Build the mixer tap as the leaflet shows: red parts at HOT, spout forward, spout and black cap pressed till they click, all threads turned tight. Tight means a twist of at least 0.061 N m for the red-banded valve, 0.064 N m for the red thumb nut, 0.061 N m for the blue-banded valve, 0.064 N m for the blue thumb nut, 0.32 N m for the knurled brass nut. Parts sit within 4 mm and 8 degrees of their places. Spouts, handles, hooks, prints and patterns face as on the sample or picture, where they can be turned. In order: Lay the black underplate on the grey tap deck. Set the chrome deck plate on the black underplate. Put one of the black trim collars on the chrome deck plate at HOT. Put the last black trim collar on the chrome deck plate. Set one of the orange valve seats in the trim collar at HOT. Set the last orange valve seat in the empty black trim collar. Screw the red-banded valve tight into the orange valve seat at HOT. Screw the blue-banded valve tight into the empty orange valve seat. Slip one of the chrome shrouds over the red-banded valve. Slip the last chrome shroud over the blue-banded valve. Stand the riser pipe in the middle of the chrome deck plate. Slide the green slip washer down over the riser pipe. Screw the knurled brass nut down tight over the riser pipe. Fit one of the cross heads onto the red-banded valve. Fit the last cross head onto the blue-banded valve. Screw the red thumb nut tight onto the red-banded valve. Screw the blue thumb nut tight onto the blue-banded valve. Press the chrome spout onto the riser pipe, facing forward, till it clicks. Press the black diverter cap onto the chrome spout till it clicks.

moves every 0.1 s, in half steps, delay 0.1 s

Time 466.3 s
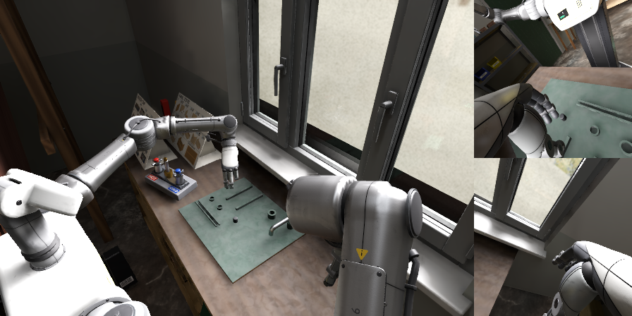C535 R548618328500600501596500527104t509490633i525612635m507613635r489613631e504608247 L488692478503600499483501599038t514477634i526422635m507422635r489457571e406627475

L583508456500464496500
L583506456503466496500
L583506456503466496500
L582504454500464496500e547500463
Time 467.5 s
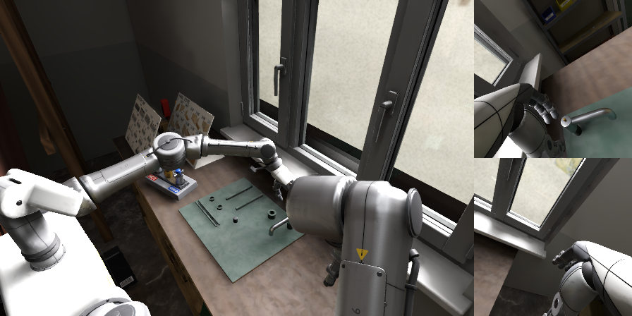C535 R548618328500600501596500527104t509490633i525612635m507613635r489613631e504608247 L541697451505600503421502561038t514477634i526422635m507422635r489457571e437632447

L509514496
L498504501
hold
hold
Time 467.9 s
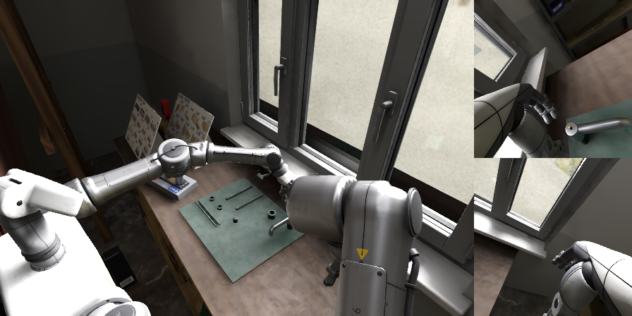C535 R548618328500600501596500527104t509490633i525612635m507613635r489613631e504608247 L544700450506600504419502558038t514477634i526422635m507422635r489457571e439633445

hold
hold
L493498499
L492496497
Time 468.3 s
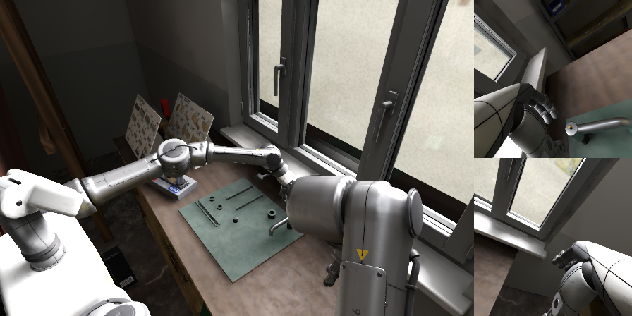C535 R548618328500600501596500527104t509490633i525612635m507613635r489613631e504608247 L544700450506600504419502558038t514477634i526422635m507422635r489457571e438633445

hold
hold
hold
L487510488504498498500
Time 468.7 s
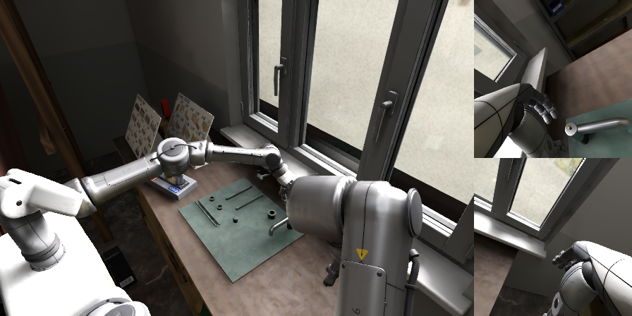C535 R548618328500600501596500527104t509490633i525612635m507613635r489613631e504608247 L543700450506600504419502558038t514477634i526422635m507422635r489457571e438633446

L480524479506496495500e480474523
L481528480504496496500
L487528487
L492530493502500499500
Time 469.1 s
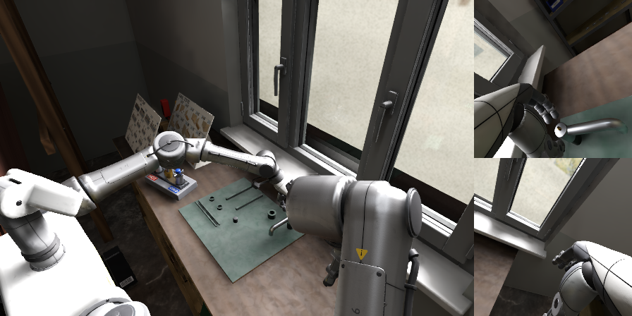C535 R548618328500600501596500527104t509490633i525612635m507613635r489613631e504608247 L541707446508599508417502556038t514477634i526422635m507422635r489457571e435629450

L495528498
L496516500
hold
hold
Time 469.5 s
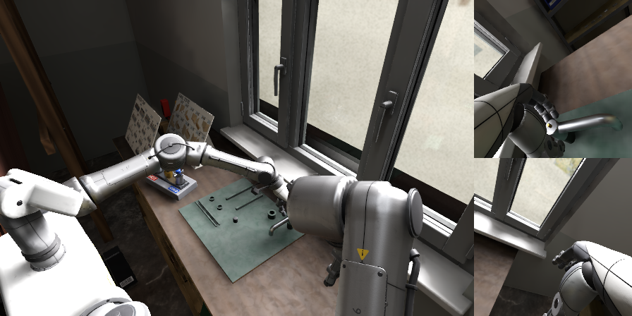C535 R548618328500600501596500527104t509490633i525612635m507613635r489613631e504608247 L541710446508599508417502556038t514477634i526422635m507422635r489457571e435631450

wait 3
L497498499
hold
L497496499
hold
hold
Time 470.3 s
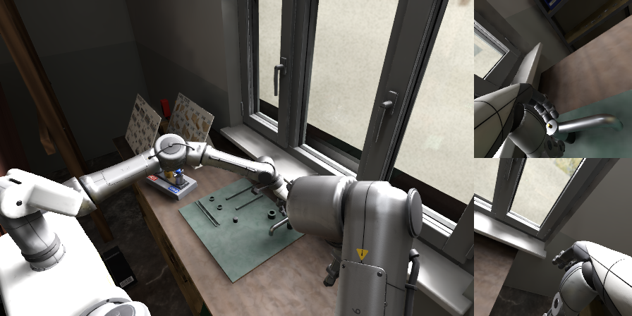C535 R548618328500600501596500527104t509490633i525612635m507613635r489613631e504608247 L541710446508599508418502556038t514477634i526422635m507422635r489457571e435631450

hold
Lt500497500i500503500m500503500
Lt501496501i500505500m500505500
Lm500505500
Lt501496500i500505500m500505500
Lt501495500i500505500m500505500
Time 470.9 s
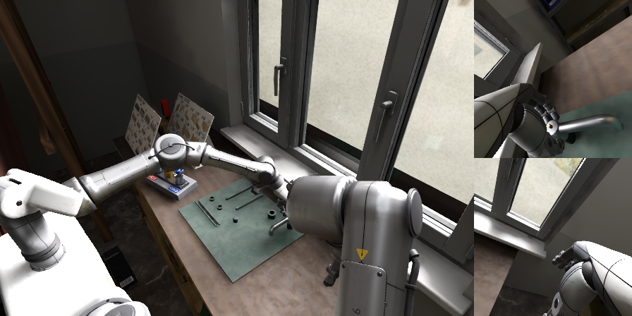C535 R548618328500600501596500527104t509490633i525612635m507613635r489613631e504608247 L541710446508599508418502556027t515472634i526428635m507428635r489457571e435631450

Lt501495500i500505500m500505500
Lt501496500i500505500m500505500
Lt500501500i500505500m501500500
Lt500495499i500502500m500503499
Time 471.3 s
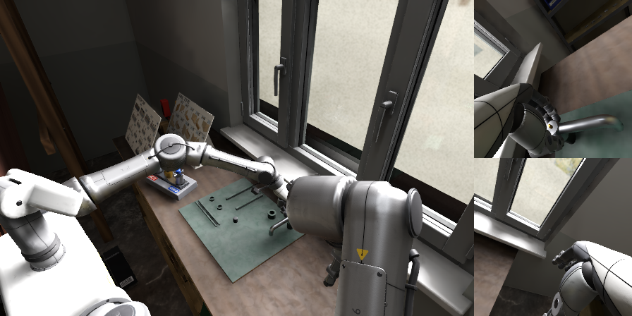C535 R548618328500600501596500527104t509490633i525612635m507613635r489613631e504608247 L541710446508599508418502556022t515470635i526432636m507431636r489457571e435631450

Lt502482495i499506498m500508497r500500498
Lt503472490i498511495m499513494r500500497
Lt502478492i498510496m499511495r500500497
Lt502478493i498511496m499512495r500500497
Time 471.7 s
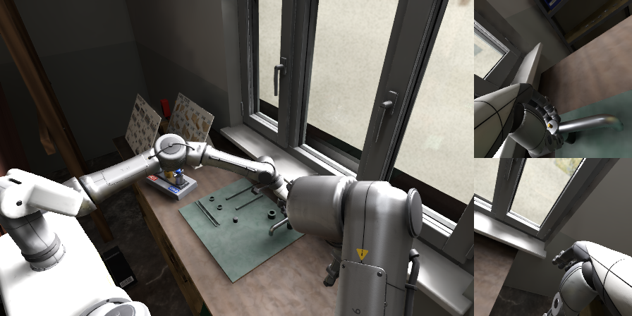C535 R548618328500600501596500527104t509490633i525612635m507613635r489613631e504608247 L541710446508599508418502556018t516466634i526433635m507432635r489457568e435631450

Lt502478493r500500497
Lt502477492m500512495r500500497
Lt502477492i498512496m500513495r500500497
Lt502476492r500499497
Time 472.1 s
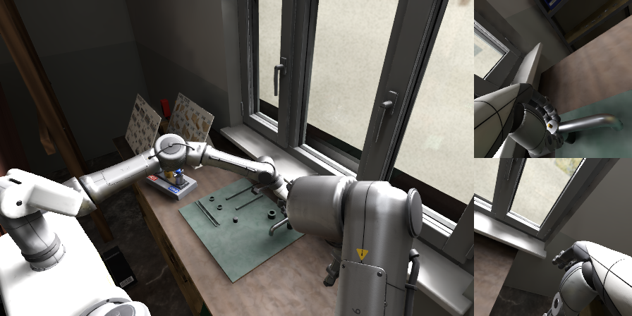C535 R548618328500600501596500527104t509490633i525612635m507613635r489613631e504608247 L541710446508599508418502556018t516467634i526433635m507432635r490457564e435631450

L496492497t502475491r500499497
L495480498t502475491i498513496m499514494
L486470503499498498500t503473490r500499498
L471466510t503472490i497514496m499515494
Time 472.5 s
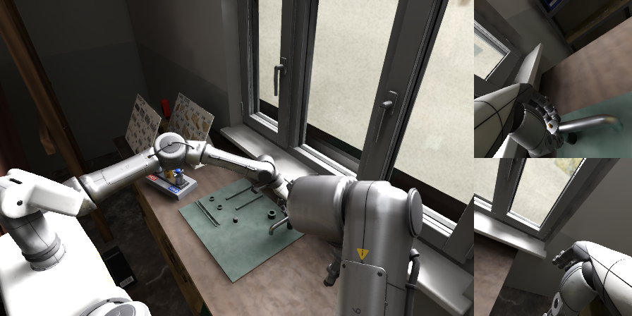C535 R548618328499600501596500527104t509490633i525612635m507613635r489613631e504608247 L539706447509599508417503556018t516467634i526433635m506432635r489455561e434628451

L450468525499496503500t503471489i497515495m500516493r499498499e468460529
L427472541497494504500t503470488e450452543
L411476549496494504500t503470488e437452549
L405476552496494504500t503470488e431458550
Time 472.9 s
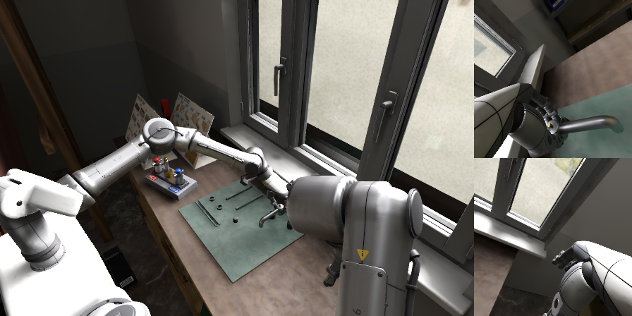C535 R548618328499600501596500527104t509490633i525612635m507613635r489613631e504608247 L526701454507600507415502553018t516467634i526433635m508432635r489454560e422616460

L406476554497494504500t503470488e429462546
L406478554496494504500t503470488e428470543
L406476554496494506500t503470488e426476539
L404478554496494506500t503470488e424478536
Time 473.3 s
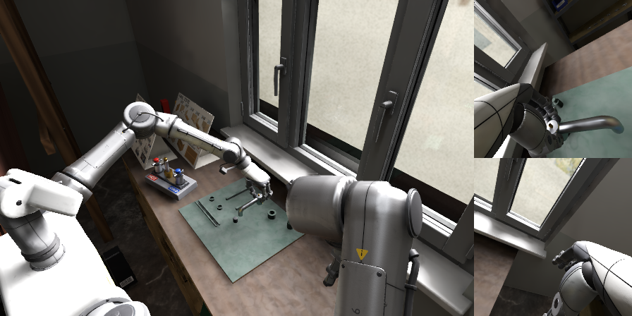C535 R548618328499600501596500527104t509490633i525612635m507613635r489613631e504608247 L503696467504600505412501548018t516467634i526433636m508432635r489453560e405607470

L406478554496494504500t503470488e423482534
L406476554496494504500t503470488e421486530
L404478554496494506500t503470488e419490527
L404478554498494505500t503470488e420494524
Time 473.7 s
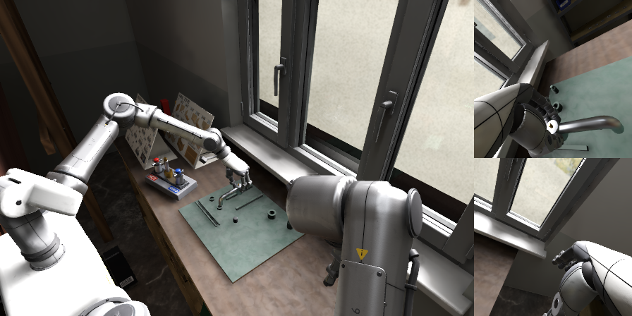C535 R548618328500600501596500527104t509490633i525612635m507613635r489613631e504608247 L486692477501600503410500544018t516467634i526433636m508432635r489453560e386602476

L405476556497494504500t503470488m498516493e419496521
L407478555496494504500t503470488e421502517
L407478555496494504500t503470488e423502512
L404478554496494504500t503470488e426502508
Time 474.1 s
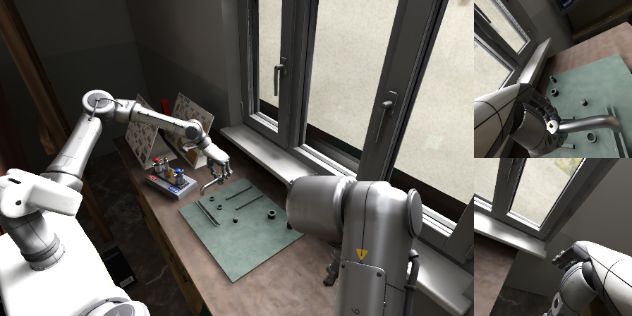C535 R548618328499600501596500527104t509490633i525612635m507613635r489613631e504608247 L463687490499600500408499539017t516466634i526433636m506432635r489453560e367601480

L404476554496494504500t503470488e427504505
L407476555496494504500t503470488e430506504
L407476555496494504500t503470488m500515493e433508500
L406478554498494505500t503470488e436508498
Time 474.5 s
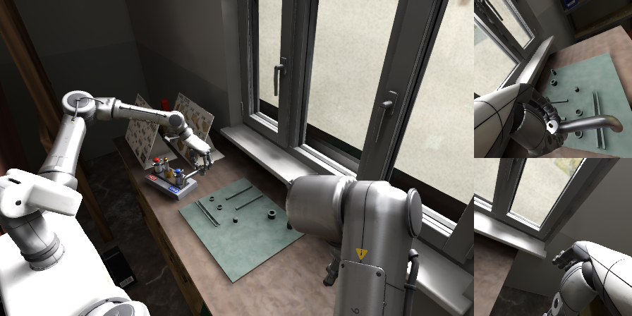C535 R548618328500600501596500527104t509490633i525612635m507613635r489613631e504608247 L446683501497600497407498536017t516466634i526433636m506432635r489453560e350602480

L406478554498494505500t502470488e442508495
L405476556496494504500t502470488e445508494
L405476556496494504500t502470488i497515494e452510493
L407478555496494504500t502470488e456510493
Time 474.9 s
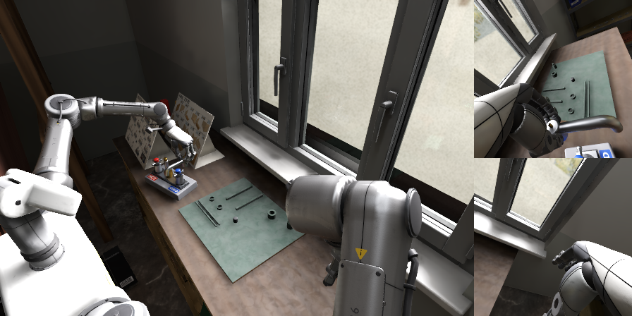C535 R548618328500600501596500527104t509490633i525612635m507613635r489613631e504608247 L425678512495600495405497531017t516466634i526433635m506432635r489453560e336603478

L406478554497494504500t502470488e462510495
L410478552497494504500t502470488e468508494
L425488542497494504500t502470488e480508496
L452506529t502470488
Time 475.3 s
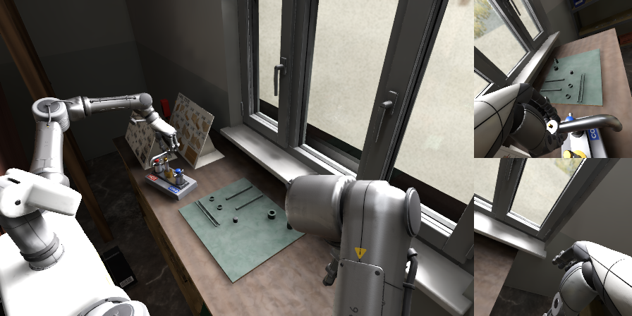C535 R547617328500600501596500527104t509490633i525612635m507613635r489613631e504608247 L407675523494600492404496527017t516467634i525433635m506433635r489453560e328605476

L474512515499500503500t502470488
L489506505499500503500t502470488
Lt502470488
Lt502470488
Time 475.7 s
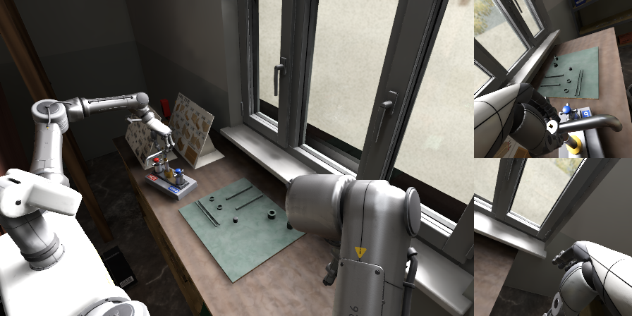C535 R548618328500600501596500527104t509490633i525612635m507613635r489613631e504608247 L404677525493599491404495526017t516467634i525433635m506433635r489453560e327606477

Lt501470488
Lt501470488
Lt501471488
L501498497t501471488
Lt501471488
Lt501471488
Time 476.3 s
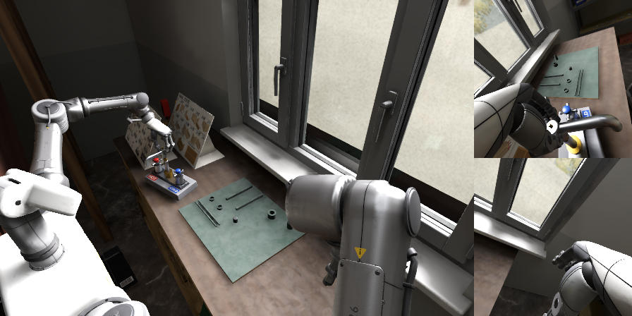C535 R548618328500600501596500527104t509490633i525612635m507613635r489613631e504608247 L404677525493599491404495526017t516467634i525433635m506433635r489453560e327606477

Lt501471489m500515494
Lt501471489
Lt501471489
L498502496505500497500t501470488
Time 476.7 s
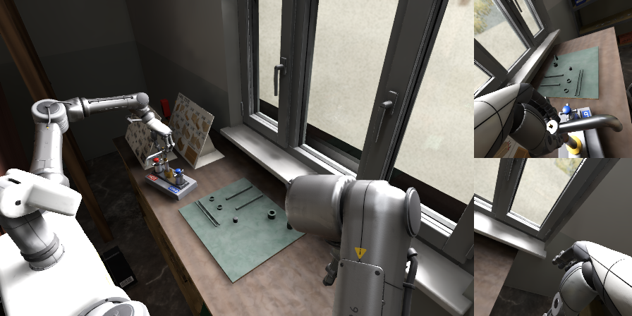C535 R548618328500600501596500527104t509490633i525612635m507613635r489613631e504608247 L404677525493599491404495526018t516467634i525433635m506433635r488453560e327606477

L497508495511502495500t501470488
L495508494509502496500t500471488
L496508496t500471488
L499508498502500499500t500471488
